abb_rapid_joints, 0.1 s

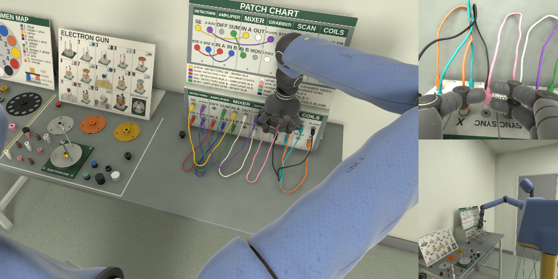R joints 107 40 -120 94 -66 6 52, 856 -304 979, 11 1 -99, -3 100 0, 5, tips 0 -15 159, 15 11 160, -15 13 160. Torso joints 752. Base. Camera 24 -310 1843, 63 19 -75, 29 -96 0
MoveAbsJ [107.3,40.1,-120.5,94.1,-65.7,6.4,51.8], vmax, fine, tool0;
g_MoveTo 4.9;
Set_thumb [0.0,-15.3,158.5];
Set_index [15.2,10.9,160.2];
Set_middle [-15.2,13.3,160.3];
Set_torso [752.2];
Set_base [0.0,0.0,0.0];

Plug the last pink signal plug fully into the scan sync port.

MoveAbsJ [107.1,39.6,-120.6,92.9,-65.9,7.5,50.2], vmax, fine, tool0;
g_MoveTo 0.0;
Set_thumb [0.0,-12.0,156.6];
Set_index [15.2,8.1,158.7];
Set_middle [-15.2,8.5,157.5];
Set_base [-0.1,-0.1,0.0];
